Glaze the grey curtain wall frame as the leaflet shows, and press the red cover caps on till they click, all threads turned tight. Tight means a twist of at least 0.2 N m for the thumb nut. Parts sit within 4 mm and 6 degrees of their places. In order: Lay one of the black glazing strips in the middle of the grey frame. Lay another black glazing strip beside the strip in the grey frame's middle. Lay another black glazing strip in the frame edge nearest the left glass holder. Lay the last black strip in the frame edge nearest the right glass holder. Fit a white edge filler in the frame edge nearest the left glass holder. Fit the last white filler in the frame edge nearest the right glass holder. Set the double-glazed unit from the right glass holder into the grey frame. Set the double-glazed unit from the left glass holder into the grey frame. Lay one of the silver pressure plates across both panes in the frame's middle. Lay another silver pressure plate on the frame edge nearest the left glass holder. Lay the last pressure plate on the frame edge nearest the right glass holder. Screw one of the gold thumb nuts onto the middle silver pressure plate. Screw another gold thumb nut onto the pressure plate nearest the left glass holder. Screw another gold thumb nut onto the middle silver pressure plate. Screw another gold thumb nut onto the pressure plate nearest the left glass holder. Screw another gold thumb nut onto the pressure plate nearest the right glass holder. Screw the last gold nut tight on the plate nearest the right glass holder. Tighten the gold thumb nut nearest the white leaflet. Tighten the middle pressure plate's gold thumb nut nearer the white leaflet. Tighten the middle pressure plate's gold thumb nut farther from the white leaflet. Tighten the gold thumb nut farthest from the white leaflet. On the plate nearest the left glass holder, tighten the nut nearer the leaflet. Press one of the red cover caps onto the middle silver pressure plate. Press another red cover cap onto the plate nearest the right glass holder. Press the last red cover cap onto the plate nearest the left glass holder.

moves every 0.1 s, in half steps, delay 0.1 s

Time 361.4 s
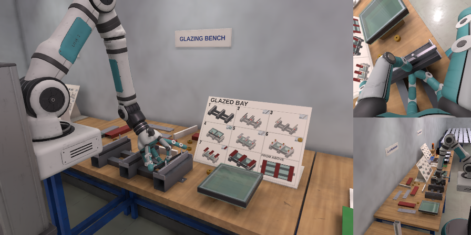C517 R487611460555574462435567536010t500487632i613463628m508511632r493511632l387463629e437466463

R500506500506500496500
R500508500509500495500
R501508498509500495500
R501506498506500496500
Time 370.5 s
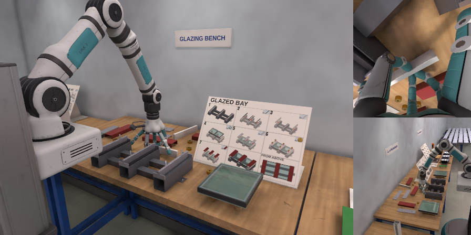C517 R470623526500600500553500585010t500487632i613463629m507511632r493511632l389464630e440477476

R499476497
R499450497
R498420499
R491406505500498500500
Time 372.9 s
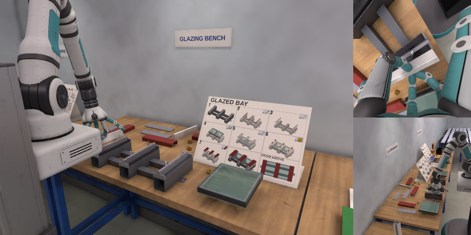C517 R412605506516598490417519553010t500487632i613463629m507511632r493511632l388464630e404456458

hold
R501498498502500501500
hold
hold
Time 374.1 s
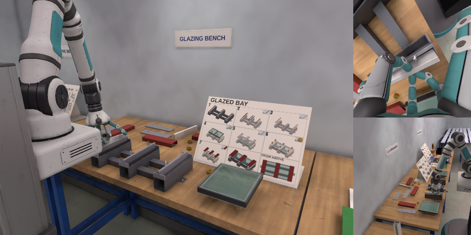C517 R414608506512599491416515552010t500487632i613463629m507511632r493511632l388464630e406458461

R499510497506500496500
R500506496505500498500
R499504497
R499502497503500499500
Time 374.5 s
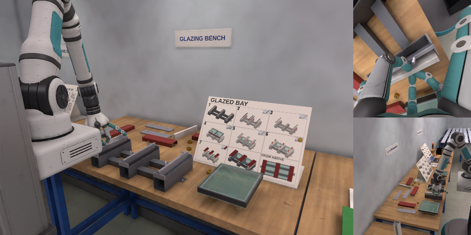C517 R414610505514599495416515553010t500487632i613463629m507511632r493511632l388464630e405458461

hold
Ri501500499
Rt500504498
R501500498
Rt500503498m499497498r501497498
Rt500501499m499499499r500499499
Rt500499500m500501500r500501500
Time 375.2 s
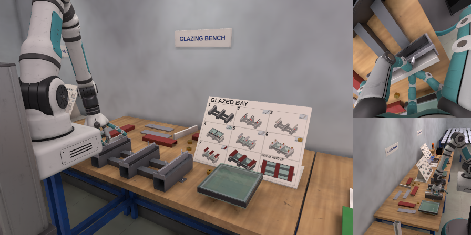C517 R414610506515599496416515553010t500487632i614463628m507511632r493511632l388464630e405458461

Ri499500501
Rt500498500m501501500r499501500
hold
Rt500496501m502502500r498502500
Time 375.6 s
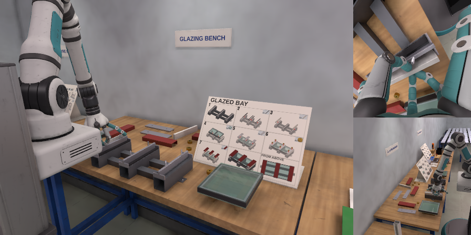C517 R414611506515599496416515553013t500486631i613463628m508513632r492513633l388464630e405458461

Rt500496501
Rt500495501
hold
Rt500496502
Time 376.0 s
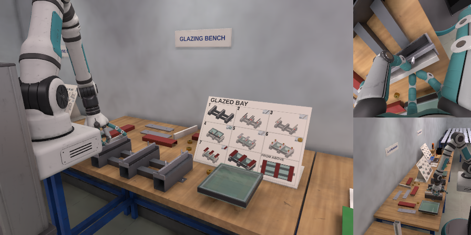C517 R414610506515599496416515553018t500483630i613463629m509514633r491514633l388464630e405458461

R505498494
R509496491
R509490491t500497503
R504482496
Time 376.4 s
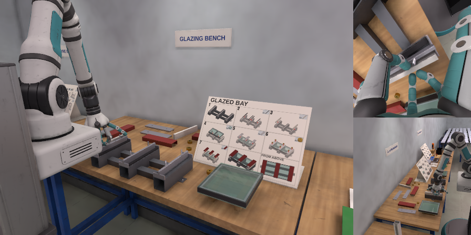C517 R415610505515599496416515553019t500481631i613463629m509514633r491514633l388464630e405458461

R500474500t500501501r499501500
R496472500m501501500l499500500
R495474502
R495480502
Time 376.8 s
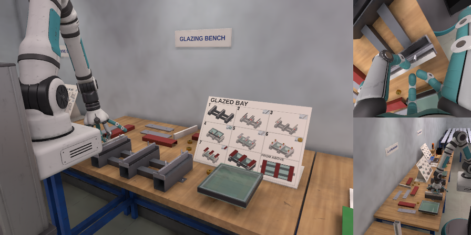C517 R415605505515599496416514553020t500481633i613463629m510515633r490515633l387463629e405455456

R497488501m501500500
hold
hold
R514482507500506500500t500499500m501501500r498501500
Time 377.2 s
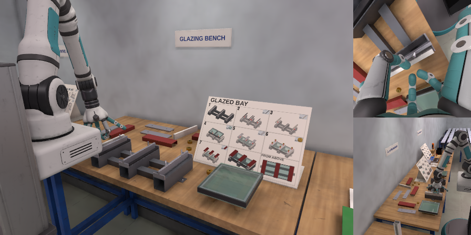C517 R414603506515599496416514553021t500481633i613463629m511515633r490515633l387464629e405454454

R531468520502514501500t500497500m502503500r497502500
R555466538506534501500
R576474553509554500500
R591482565509570500500
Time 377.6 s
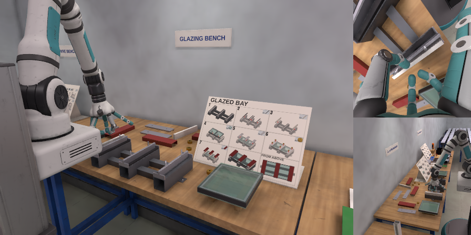C517 R422598512513599496427512567026t500479633i613463629m512517633r487517633l387464629e407454453

R596488567512582499500
R592494566512588499500
R588496561512590499500
R584498559512592499500
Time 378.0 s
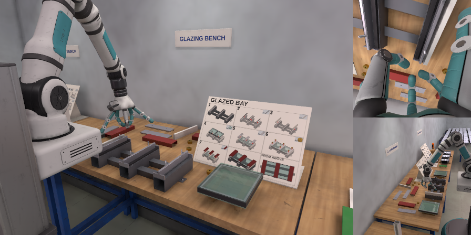C517 R442596526511599496479506598027t500478633i613463629m513518633r487517633l387464629e416458460

R581498558512592499500
R578498554511592501500
R576498553511592501500
R576498553509592500500
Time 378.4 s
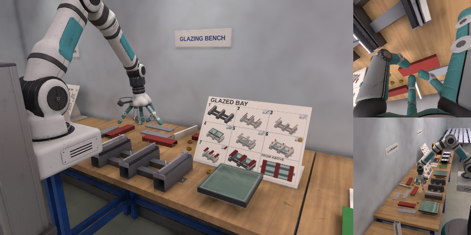C517 R459596539508600497546499589027t500478633i613463629m513518633r487517633l387464629e424465469

R576498553508590502500
R578498554508592502500
R580500555506592501500
R582502556506592501500
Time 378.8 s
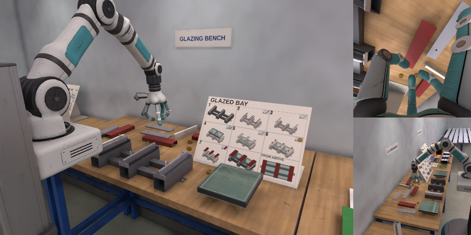C517 R476596551505600498592497539027t500478633i613463629m513518633r487517633l387464629e433474476

R583504559506592501500
R584512559506588501500
R583522559504582502500
R575536551504572502500
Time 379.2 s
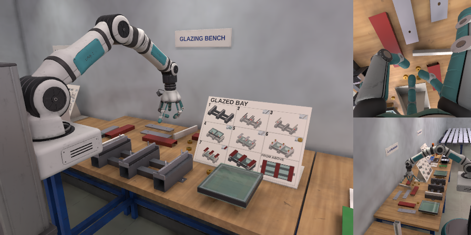C517 R493598565502600498596498474027t500478633i613463629m513518633r487517633l387464629e443490485

R563548544504562502500
R547554532504552500500
R527556518503538499500
R512542508503524499500
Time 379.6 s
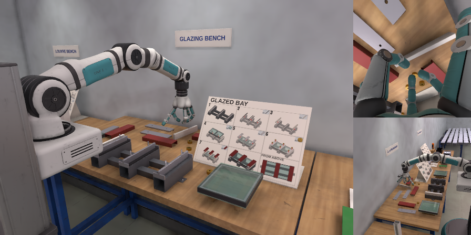C517 R505609573500600499576500435027t500478633i613463629m513518633r487517633l387464629e452514491

R504520502
hold
hold
hold
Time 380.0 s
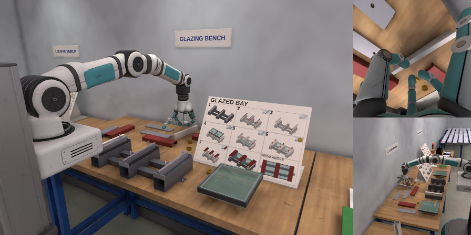C517 R506613574500600500571500430027t500478633i613463629m513518633r487517633l387464629e453521492

R497516496
R496536494
R496544494
R497538496
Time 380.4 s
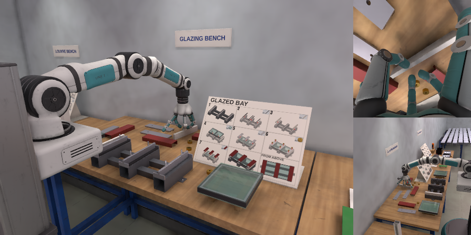C517 R506618574500600500571500430027t500478633i613463629m513518633r487517633l387464629e453522493

R499522497
R499506497
hold
hold
hold
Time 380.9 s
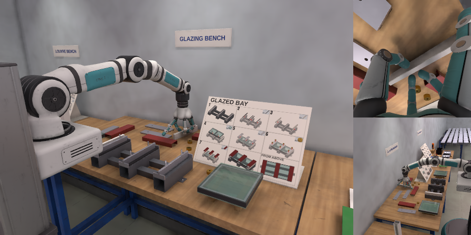C517 R506623574500600500572500430027t500478633i613463629m513518633r487517633l387464629e453525493

R500500496t500502500m499498500r502498500
R500502496t500506500m497496500r504496500
Rm497496500
R499498497t500505500m497496500r504495500
Rt500505500m497496500r503495500
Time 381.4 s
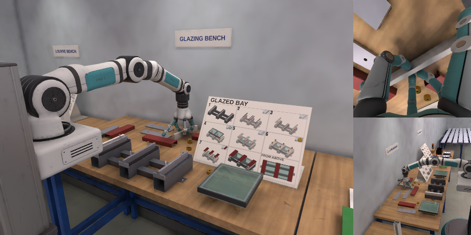C517 R506623574500600500572500430018t500483633i613463629m510515633r490514633l387464629e453526493

Rt500505500m497496500r503495500
Rt500505500m497496500r503495500
Rt500500499m497495500r500499499
Rt500503497i499500501m499498498r502497497
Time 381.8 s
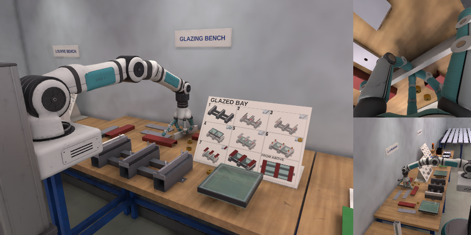C517 R506623574500600500572500430011t500487634i613463629m508511634r492511635l387464629e453525493

Rt500505495i497501503m498497496r503495495l502501502
Rt500508494i494502505m498496495r504495495l506502505
Rt500507496i494502505l507502506
Ri502500498l498499498
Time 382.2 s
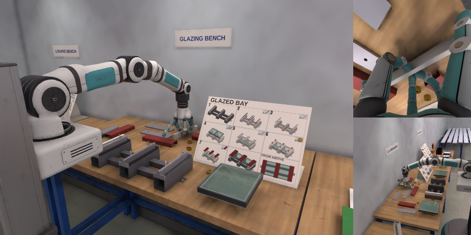C517 R506623574500600500572500430010t500487632i609464632m508511633r493511633l391465632e453526493

Ri502500498r502495496l498499498
Ri502500498l498499498
Ri502499498m498496497l498499498
hold
hold
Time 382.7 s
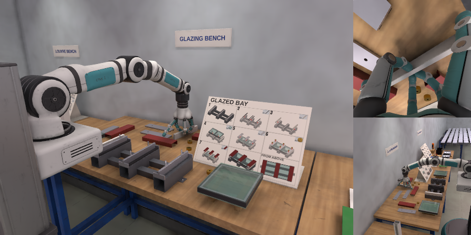C517 R506623574500600500572500430010t500487633i611464630m507512633r493511634l389464631e453526493

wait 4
R499474497
R499446497
R501416498500498500500
R501398494
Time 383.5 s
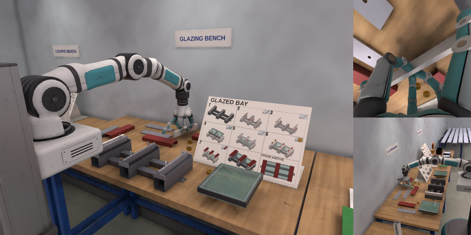C517 R506618574500600500572500430010t500488633i612464630m507512633r493512633l388464630e453522493

R501386485501496503500
R499388470503496504500
R496410445503496504500
R494432421
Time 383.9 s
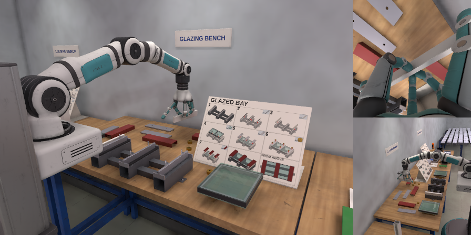C517 R505596571499600501573502432010t500488633i612464630m507512633r493512633l388464630e451506488

R493454401500496504500
R495468388502496505500
R494482381502496505500
R493490378503494504500
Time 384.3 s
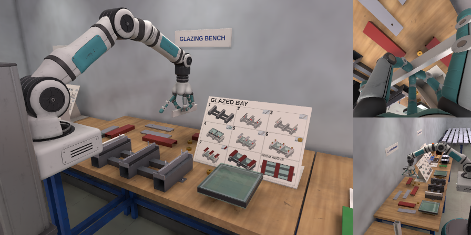C517 R504585552496600503575504434010t500488633i612464630m507512633r493512633l388464630e449483475

R493496378503494504500
R493498378502494505500
R493498378502494505500
R492498380502494505500
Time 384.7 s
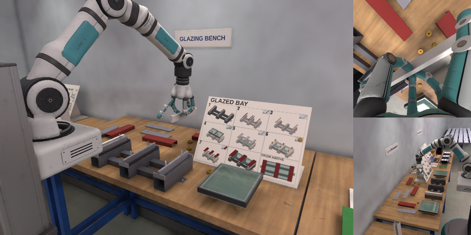C517 R503584526493600505578508438010t500488633i612464630m507512633r493512633l388464630e446469461

R491498378502496505500
R491498378503496504500
R493498378501494503500
R492498380500494504500
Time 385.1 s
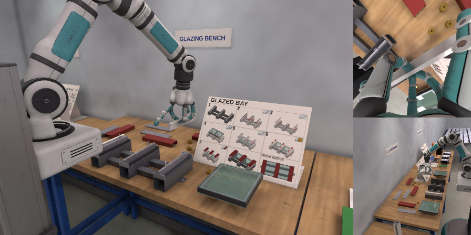C517 R501584500490599507580512441010t500488633i612464630m507512633r493512633l388464630e442460447

R492502380503496504500
R492506380503496504500
R491514382501496503500
R492524385501496503500
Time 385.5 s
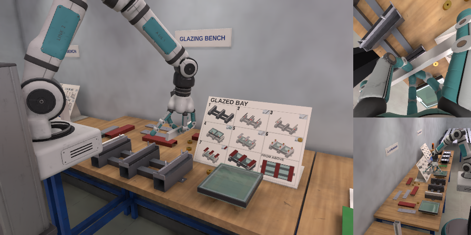C517 R499585475487599509581516444010t500488633i612464630m507512633r493512633l388464630e439456436

R494548408501496503500
R497574443
R500580473499498502500
R500568491
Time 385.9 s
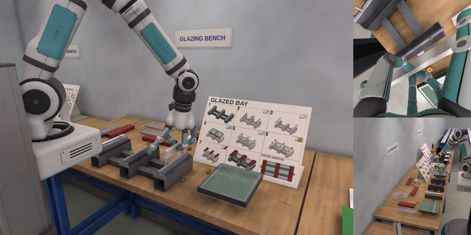C517 R498595456485598510583518446010t500488633i612464630m507512633r493512633l388464630e443457431

R498540499
R497514501
hold
hold
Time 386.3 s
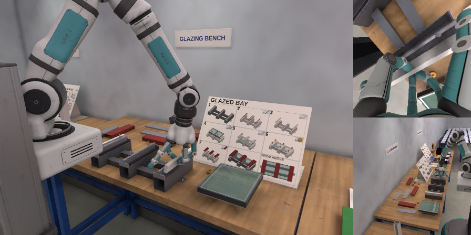C517 R498605455484598510583518447010t500488633i612464630m507512633r493512633l388464630e450461432

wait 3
R498498499
hold
hold
R491500505496500500500
R484502505490500502500
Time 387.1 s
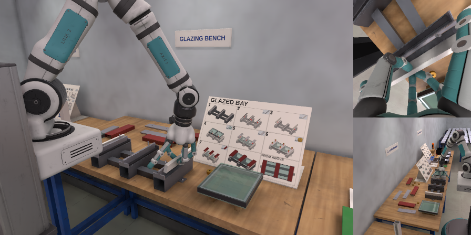C517 R498605455485598509583518447010t500488633i612464630m507512633r493512633l388464630e450461432

R485508504490500502500
R492512503492500503500
R499508506
R505504509
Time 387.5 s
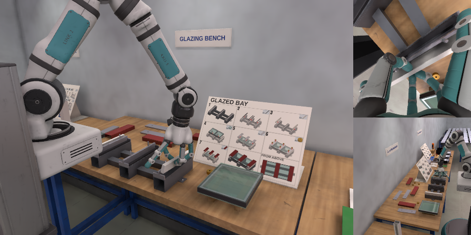C517 R495607456483598503582516446010t500488633i612464630m507512633r493512633l388464630e451462435

R503502504504500497500
R500504500506500496500
R500508500507500495500
R499510497507500495500
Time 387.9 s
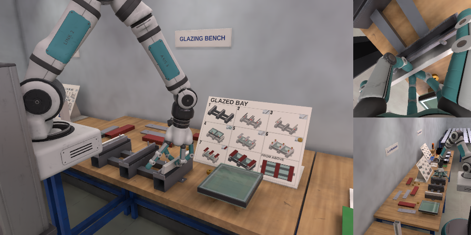C517 R496608457484599505583516446010t500488633i612464630m507512633r492512633l388464630e451462435

R499508497506500496500
R499506497506500496500
R501504498
R501502498
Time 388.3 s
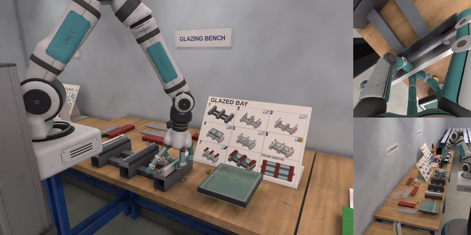C517 R496610456487599510583516447010t500488633i612464630m507512633r493512633l388464630e452462434

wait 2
Rt500504497m499497498r502496497l499500499
Rt500501499m500499499r501498499
Rt500499500m500501500r500501500l501500500
Rr499501500l500500501
Rt500499500m501501500
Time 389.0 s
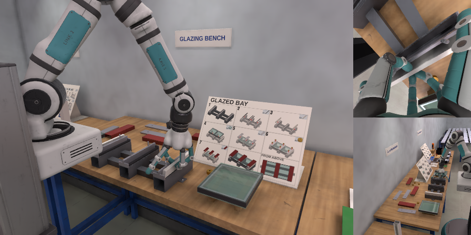C517 R496610456487599510583516447012t500487632i612464630m507513633r492513634l388464630e452462434

Rt500498501r499501500
Rt500496501m503502500r498502500
Rt500494500m504504499r497504499
Rt500493501m503503500
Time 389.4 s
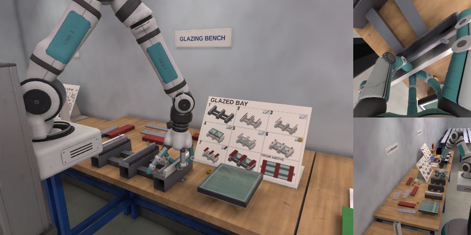C517 R496610456487599510583516447016t500486632i612464630m509514633r491514634l388464630e452462434

Rt500494501m501502500r499502500
Rt500495502
R493498501m499500500
R489496504
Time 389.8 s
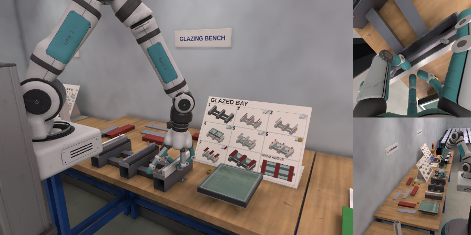C517 R496610456487599510583516447023t500481631i612464630m511517633r489517633l388464630e452462434

R491490505t500498502
R495482502
R501474498t500501501m500499500r500499500
R504472496t500503499i501500500r500499499l499500500
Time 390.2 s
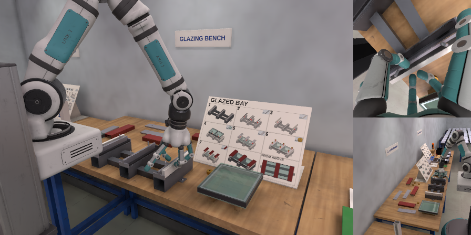C517 R495608457487599510583516447024t500478633i612464630m510517633r489517634l388464630e450461434

R505474494m501499500
R504480496r500499499
R502490496
R501496498
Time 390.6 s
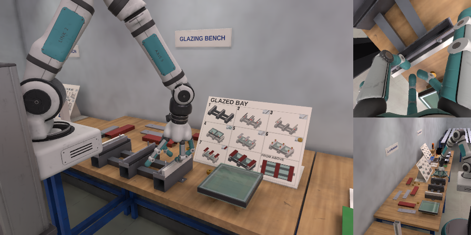C517 R496603457487599510583516447021t500481633i613463629m511515633r489516633l387463629e447459432

hold
hold
R517490493t500498500m501501500r499501500
R539480484498500499500t500495500m503504500r497504500
R567480473497500496500t500491500m505507500r495507500
